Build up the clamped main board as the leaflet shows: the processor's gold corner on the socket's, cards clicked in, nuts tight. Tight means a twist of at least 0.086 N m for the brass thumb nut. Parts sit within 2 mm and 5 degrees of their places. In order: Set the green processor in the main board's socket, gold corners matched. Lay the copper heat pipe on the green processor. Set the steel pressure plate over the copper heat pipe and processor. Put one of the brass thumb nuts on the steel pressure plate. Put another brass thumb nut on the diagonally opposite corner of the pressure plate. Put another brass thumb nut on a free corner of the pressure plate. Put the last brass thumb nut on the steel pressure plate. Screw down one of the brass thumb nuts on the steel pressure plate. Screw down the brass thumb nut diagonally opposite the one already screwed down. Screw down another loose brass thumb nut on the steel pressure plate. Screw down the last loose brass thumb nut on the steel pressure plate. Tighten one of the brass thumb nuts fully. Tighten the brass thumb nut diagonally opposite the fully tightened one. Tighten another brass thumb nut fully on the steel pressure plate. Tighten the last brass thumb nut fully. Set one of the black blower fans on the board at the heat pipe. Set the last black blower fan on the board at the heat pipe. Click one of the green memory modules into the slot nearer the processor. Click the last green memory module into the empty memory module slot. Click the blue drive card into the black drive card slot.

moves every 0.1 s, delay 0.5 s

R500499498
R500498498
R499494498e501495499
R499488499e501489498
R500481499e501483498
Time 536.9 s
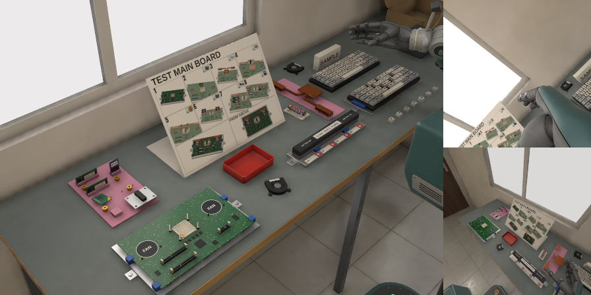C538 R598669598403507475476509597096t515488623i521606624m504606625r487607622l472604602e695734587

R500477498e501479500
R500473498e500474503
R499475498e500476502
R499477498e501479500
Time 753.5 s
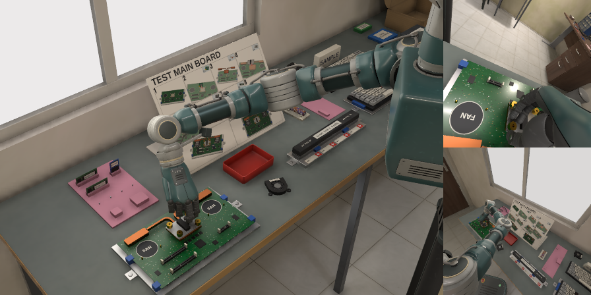C538 R474733483496599509541510410017t515531625i524563625m506563626r490540566l479539559e536675533

R501500499500505500500t500506500
R501500499500512500500t500501500i500495500m500495500
R501500498500521501500t501506498i500499499m500499499
R501500499500534501500t501511496i499498499m500497498r500500498l500500499e516509526
R500500499500546500500t502518494i499496498m499496497r500500497l501500497
R500501499500552500500i499495498
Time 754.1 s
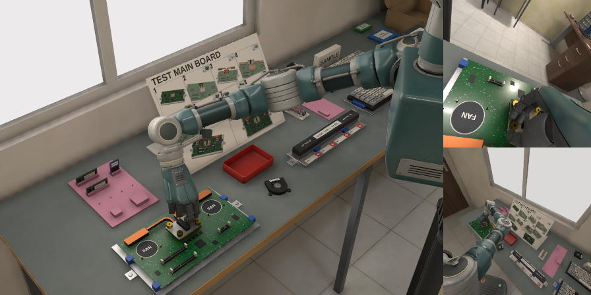C538 R474734483496599510540510409014t515533625i524561625m506561626r490540566l479539559e537675533

R499501498500552500500t504515495r500500497l501501497e523517520
R499501499500552500500r500500497e521520511
R499501499501552500500m500497499l500500498
R500500499501553501500r500500497l500500498
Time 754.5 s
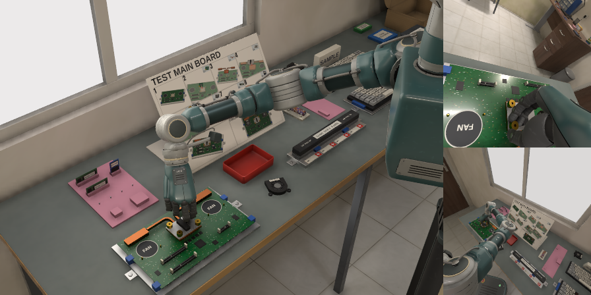C538 R474734483498599510512511401008t514534625i524558625m507557625r490540566l479539559e541678540

R499500499501553501500
R499500499500554501500i499494498r500501497l500501498
R499500499500555501500
R499500500501555501500e493512467
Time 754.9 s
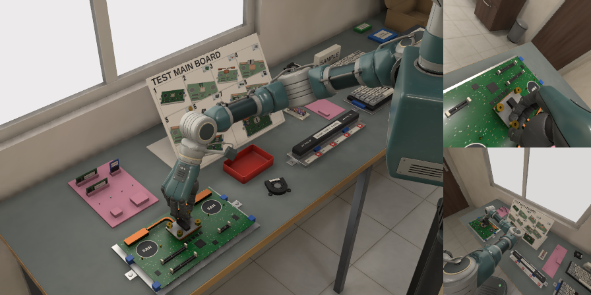C538 R474734483505600508442509419006t514536624i524558625m506556624r490540562l479540555e550685550

R499500500501555500500r499501498l500501499
R499500500501554500500
R500500501501554500500e487504454
R500500501501541500500
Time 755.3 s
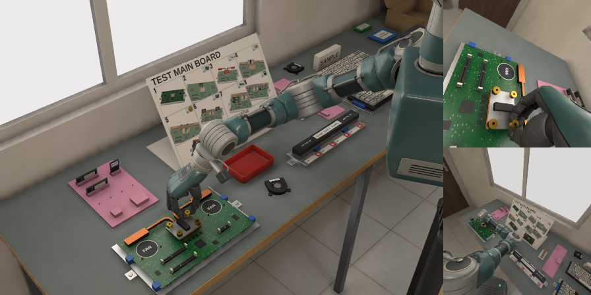C538 R474734483508600503402508480006t514536624i524558625m506556624r490541559l479540553e554692546

R500499500501521500500
hold
hold
Rt505514495m500497499r500501500
